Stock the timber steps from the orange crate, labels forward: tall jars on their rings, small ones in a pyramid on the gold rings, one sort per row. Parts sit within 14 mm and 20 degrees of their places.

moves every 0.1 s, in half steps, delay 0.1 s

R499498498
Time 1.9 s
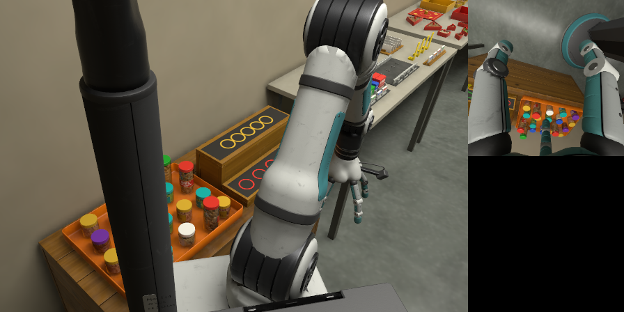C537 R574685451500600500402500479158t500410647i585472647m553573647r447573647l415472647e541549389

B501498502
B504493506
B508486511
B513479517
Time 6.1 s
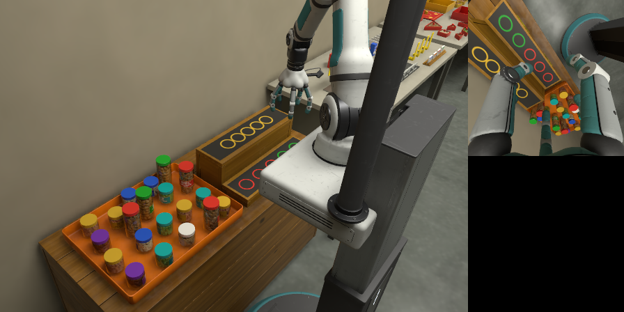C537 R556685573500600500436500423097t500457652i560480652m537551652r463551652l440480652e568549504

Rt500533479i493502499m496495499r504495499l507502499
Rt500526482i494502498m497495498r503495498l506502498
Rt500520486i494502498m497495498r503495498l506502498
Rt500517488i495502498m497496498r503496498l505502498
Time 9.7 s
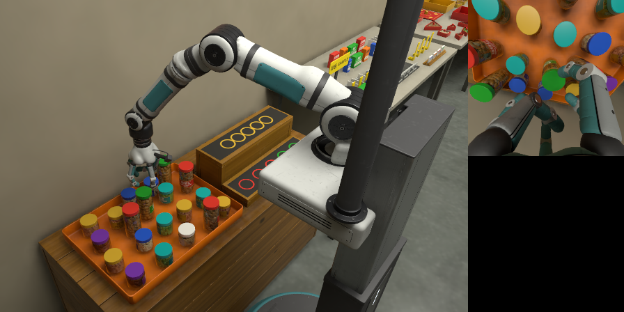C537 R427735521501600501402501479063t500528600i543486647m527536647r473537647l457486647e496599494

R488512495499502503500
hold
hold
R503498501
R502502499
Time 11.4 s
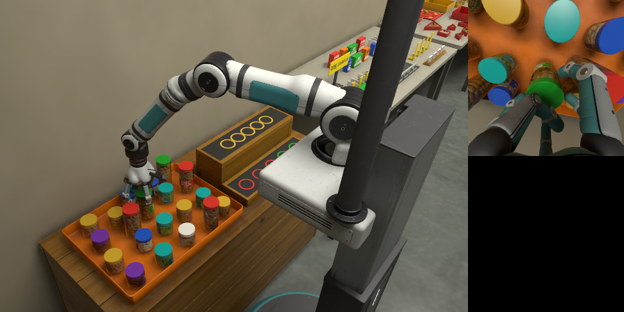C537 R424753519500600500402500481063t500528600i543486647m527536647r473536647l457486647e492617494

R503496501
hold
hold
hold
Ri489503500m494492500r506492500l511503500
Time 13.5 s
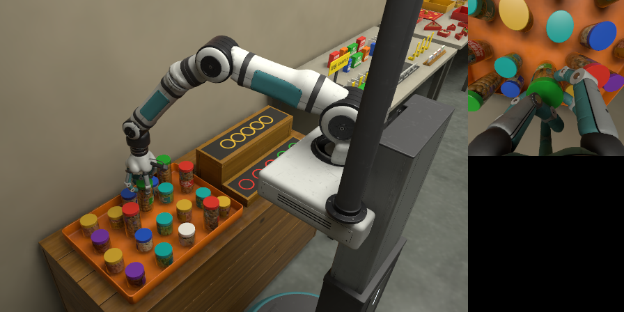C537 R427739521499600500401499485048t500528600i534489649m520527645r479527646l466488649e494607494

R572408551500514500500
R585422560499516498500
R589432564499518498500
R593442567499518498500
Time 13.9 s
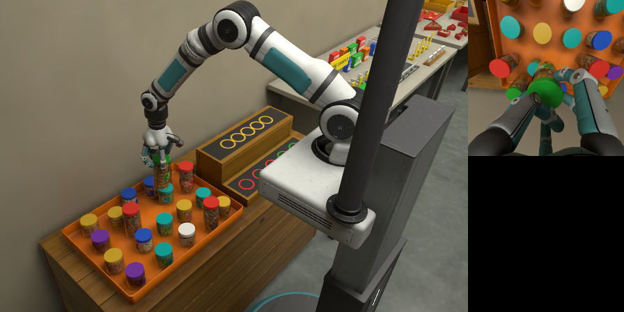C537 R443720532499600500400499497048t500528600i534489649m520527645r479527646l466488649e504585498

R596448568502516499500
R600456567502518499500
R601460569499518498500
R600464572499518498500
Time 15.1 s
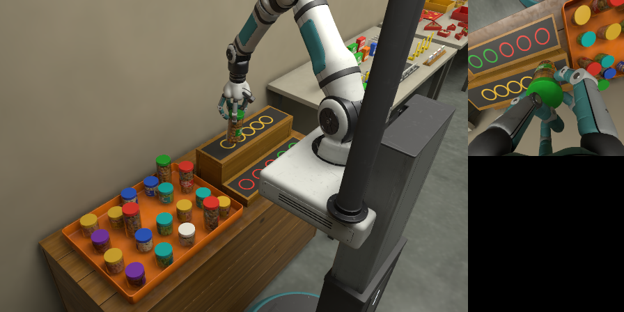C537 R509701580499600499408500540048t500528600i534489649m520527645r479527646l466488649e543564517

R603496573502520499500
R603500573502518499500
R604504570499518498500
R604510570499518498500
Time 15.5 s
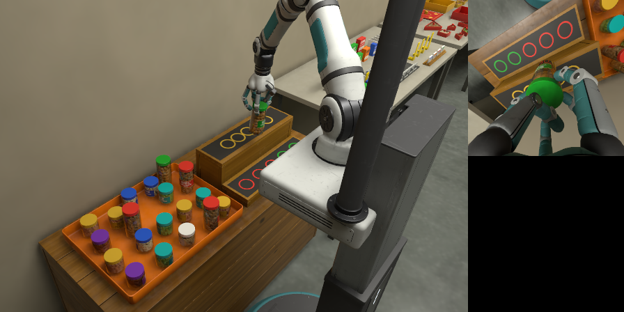C537 R532701596499600500415500553048t500528600i534489649m520527645r479527646l466488649e553567525

R602514571502518499500
R599520570502518499500
R598526568502518499500
R596536565502518499500
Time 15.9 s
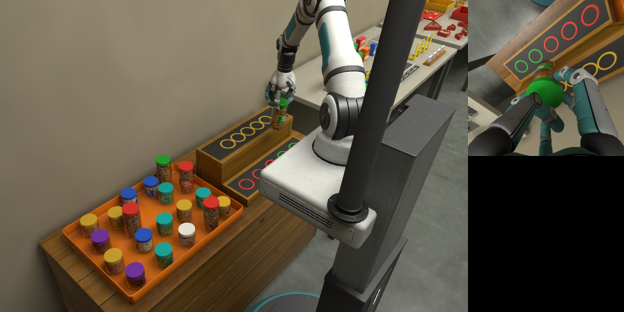C537 R555705612499600499424500565048t500528600i534489649m520527645r479527646l466488649e564575534

R593548562502518499500
R583564557502516499500
R568580547502514499500
R544590528502514499500
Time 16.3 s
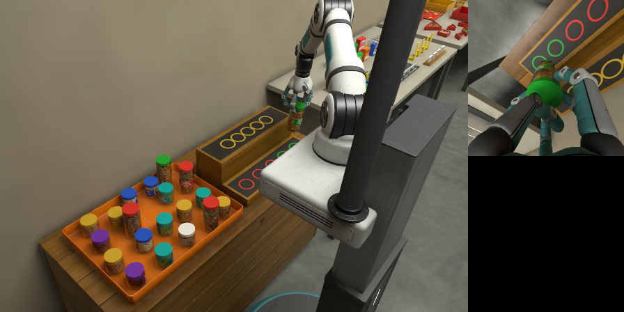C537 R574718626500600499433500574048t500528600i534489649m520527645r479527646l466488649e574591544

R520590512502512499500
R506570503503508501500
R499544498503506501500
R498518497
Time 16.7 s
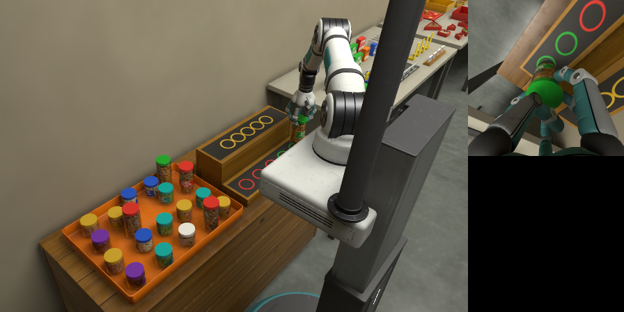C537 R579736629499600500439500579048t500528600i534489649m520527645r479527645l466488649e577609549

hold
hold
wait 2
R498496497
R497496495
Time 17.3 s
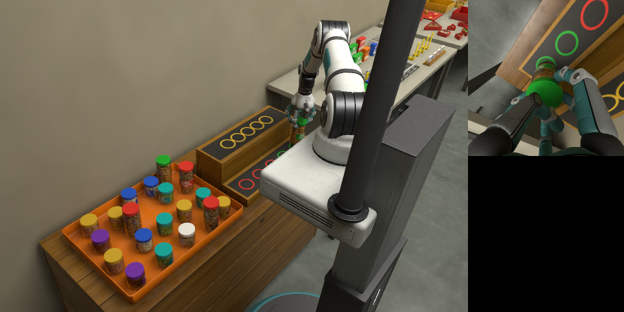C537 R579738629499600500440500580048t500528600i534489649m520527645r479527645l466488649e577611550

hold
hold
hold
R497508499500488500500
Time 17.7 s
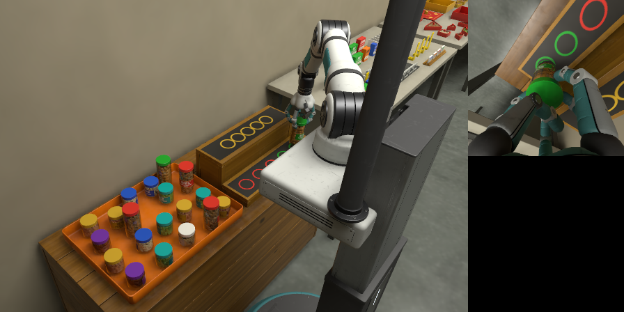C537 R578738629499600500439500580048t500528600i534489649m520527645r479527645l466488649e577610550

R494520501500476500500
R496520500500482500500
R497510499502494499500
R499502498
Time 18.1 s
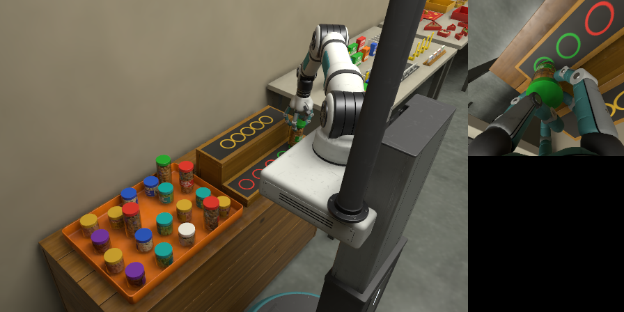C537 R577742629499600500431500572048t500528600i534489649m520527645r479527645l466488649e576614550

hold
hold
Ri510497500m506509500r493509500l490497500
Ri511496499m506509499r494509499l489496499
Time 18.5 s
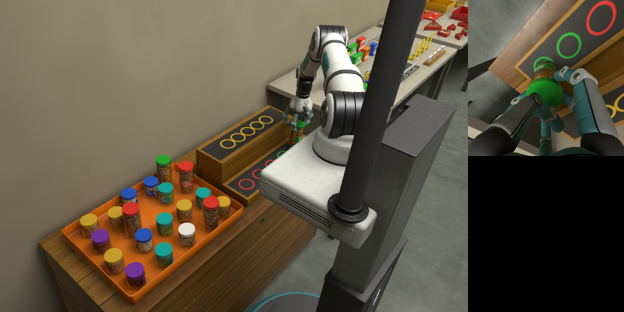C537 R577742630500600500431500572048t500528600i534489649m520528645r479527645l466488648e576615550

Rm506508499
Ri509497500m506508500r495507500l492497500
R501498497i502500499m502503501r499503501l498500499
Ri499501499m500500501r500501501l501501499
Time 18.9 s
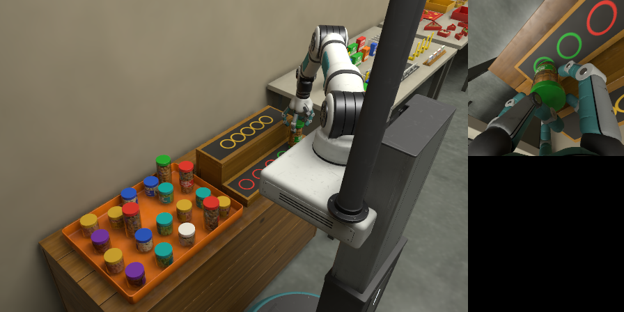C537 R577743630500600500431500572064t500528600i545485648m527538645r472537645l456484648e576615551

Rm499498501r501499501l502502499
Rm499498501r501499501
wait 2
R501474497500502500500
R495450496500506500500
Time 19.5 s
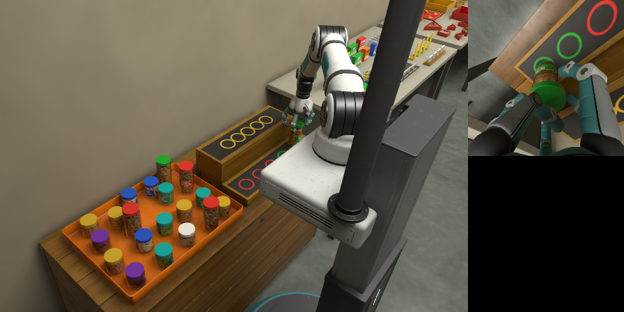C537 R577743630500600500431500572063t500528600i543486647m527536646r473537646l457486647e576615551

R476438486500512500500
R449442474500520500500
R425450464500526500500
R410460459500530500500
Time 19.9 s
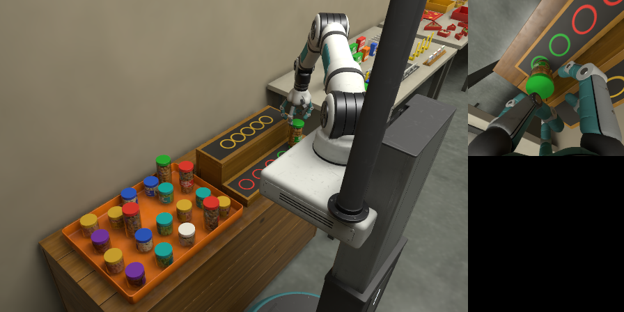C537 R572731627500600501438500578063t500528600i543486647m527536646r473537647l457486647e573603548

R404468456498534501500
R403472454498534501500
R403476454500534500500
R400478453500536500500
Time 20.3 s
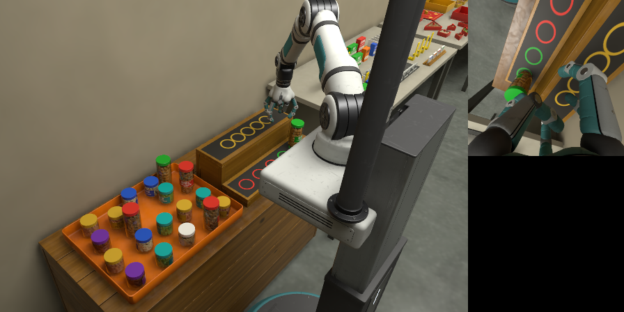C537 R551724618500600500459500591063t500528600i543486647m527536646r473537647l457486647e562592543

R400482453498538501500
R401484455498538501500
R403486454501538502500
R404486456501538502500
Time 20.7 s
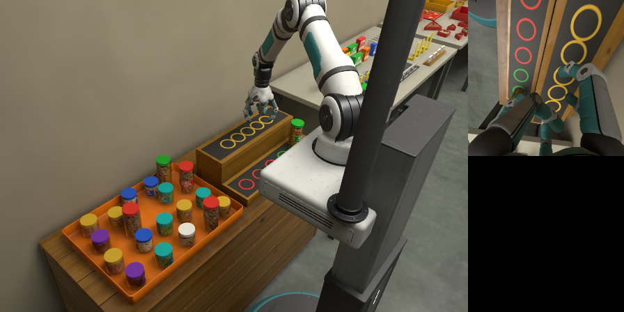C537 R528720608501600500486500599063t500528600i543486647m527536646r473537647l457486647e550587538

R405488455498538501500
R404488456498538501500
R404490456501538502500
R404492456501538502500
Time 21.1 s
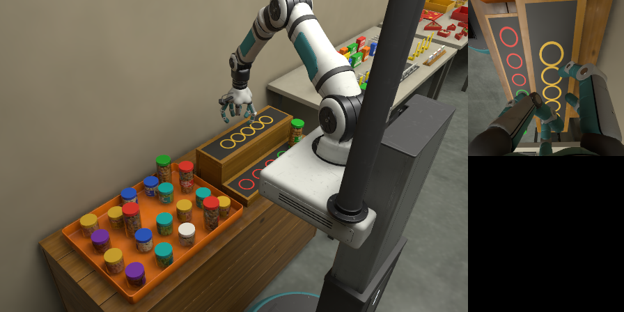C537 R507718598501600500516500599063t500528600i543486647m527536646r473537647l457486647e539585532

R405492455498538501500
R404494456498538501500
R401494455501536502500
R401494455501536502500
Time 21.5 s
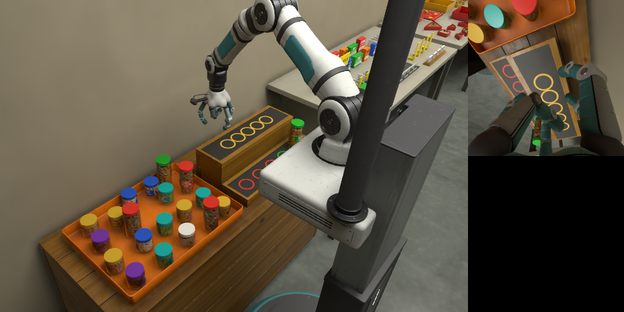C537 R485717589500600500544500590063t500528600i543486647m527536646r473537647l457486647e529586527

R403496454498536501500
R403498454498536501500
R401500455501534502500
R401500455501532502500
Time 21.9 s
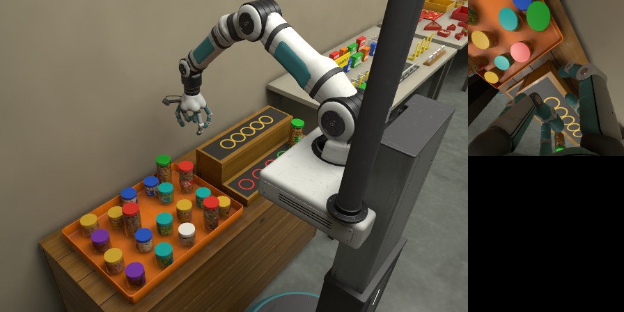C537 R462716579500600499567500574063t500528600i543486647m527536646r473537647l457486647e518590521

R405504457501530502500
R413508460501528502500
R437512469498520501500
R462512482498512501500
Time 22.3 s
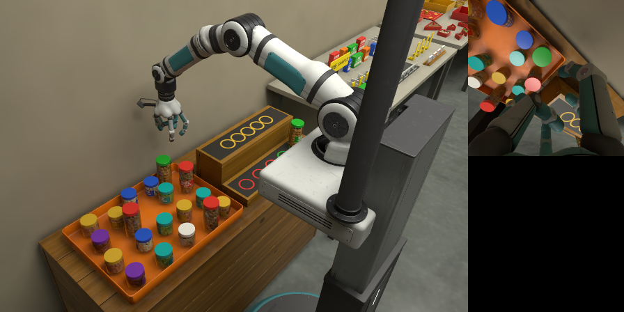C537 R441718569500600500582500557063t500528600i543486647m527536646r473537647l457486647e508600515

R484506493501506502500
R499500498501502502500
hold
hold
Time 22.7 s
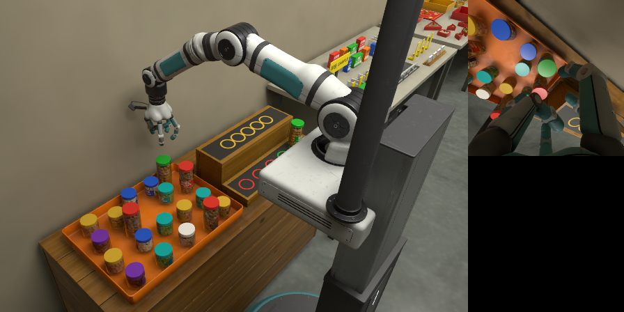C537 R435720566500600500586500552063t500528600i543486647m527536646r473537647l457486647e506604514

hold
hold
hold
R505498502
hold
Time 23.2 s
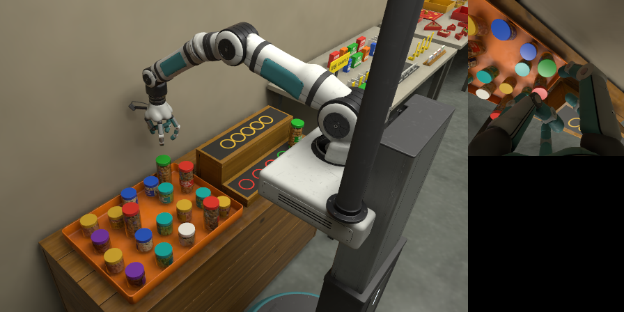C537 R435720566500600500585500552063t500528600i543486647m527536646r473537647l457486647e506604514

R504498502
hold
hold
R504500500
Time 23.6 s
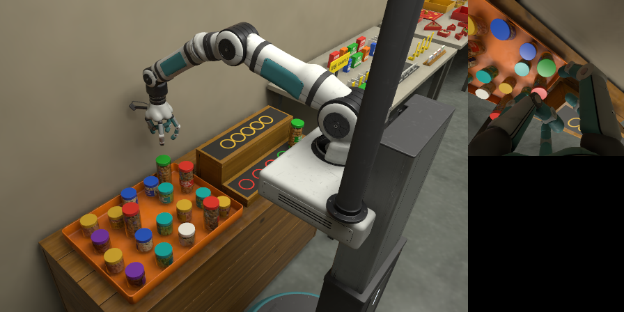C537 R435720567500600500585500552063t500528600i543486647m527536646r473537647l457486647e506604514

R504512500e500518500
R503528501e500536500
R502542499e498548501
R502548499e497552502
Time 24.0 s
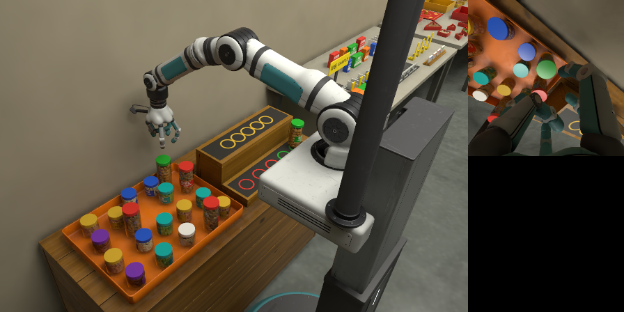C537 R435725567500600500585500552063t500528600i543486647m527536646r473537647l457486647e506608514

R503544501e498548501
R503536501e501542502
R503532501e500540500
R504532500e500540500
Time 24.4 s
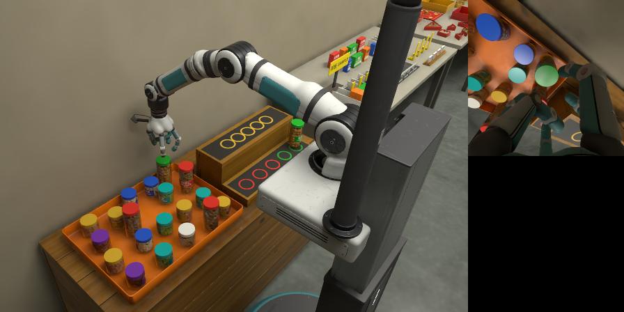C537 R435735567500600500585500552063t500528600i543486647m527536646r473537647l457486647e505618514

R503526501e502538499
R502514499e500526500
hold
hold
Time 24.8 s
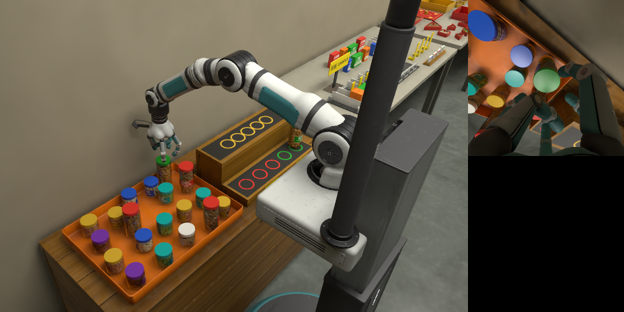C537 R435739567500600500585500552063t500528600i543486647m527536646r473537647l457486647e506624514

R504500500
hold
R503500501
R503518501
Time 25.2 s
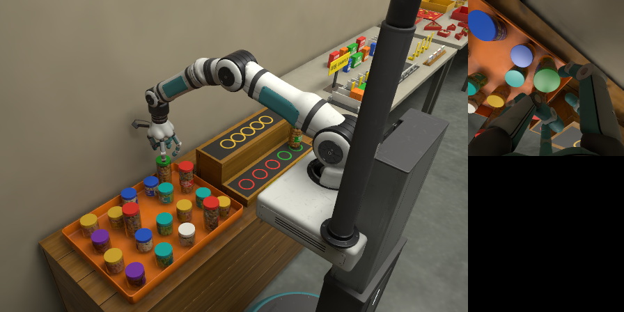C537 R435740567500600500585500552063t500528600i543486647m527536646r473537647l457486647e506624514

R505544502
R505554502
R503546501
R503532501
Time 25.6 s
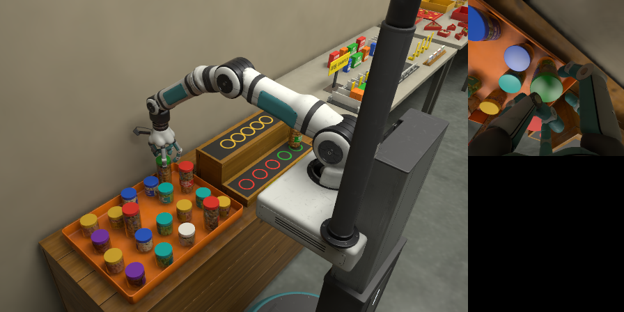C537 R436749567500600500585500552063t500528600i543486647m527536646r473537647l457486647e505630515

R504518500
R503506501
hold
hold
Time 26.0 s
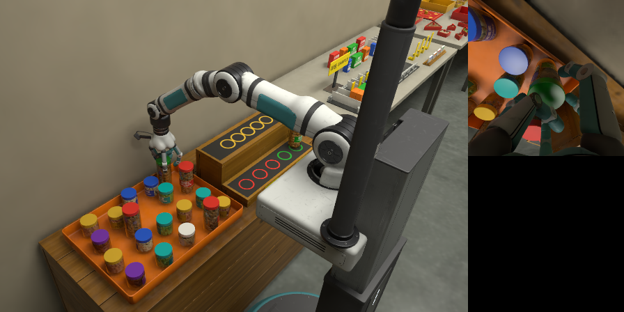C537 R436753567500600500585500552063t500528600i543486647m527536646r473537647l457486647e504634516

Ri496501500m497497500r503496500l504501500
Ri489503500m494492500r506491500l511504500
Rm494492500r506492500
Ri489504500l511503500
Ri489504499
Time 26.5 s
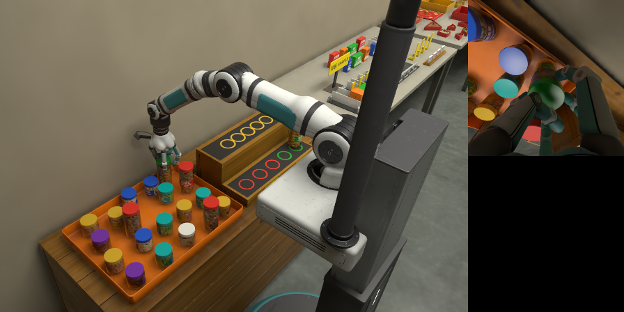C537 R436753567500600500585500552052t500528600i536488647m522530646r478529647l465489647e504634516

Ri488504498l511503498
Ri486504497m498497500r502498500l514504497
Ri484504495m497495499r503497499l516503495
Ri482504493m497494499r504495499l518503494
Ri482503493m496492498r504494498l519502493
Rm496491497r505493497l519501493
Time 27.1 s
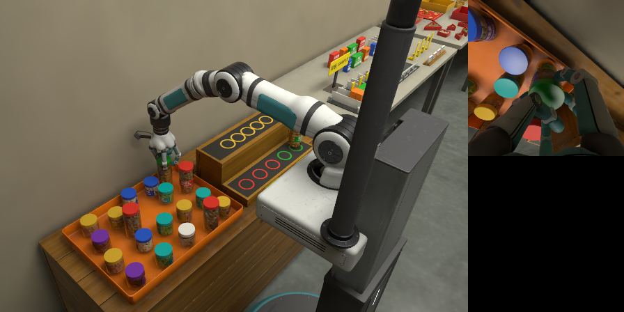C537 R436753567500600500585500552050t500528600i534490648m521529647r479529647l466490648e504634516

hold
R503496498
R503474498500496500500
R503444501500488500500
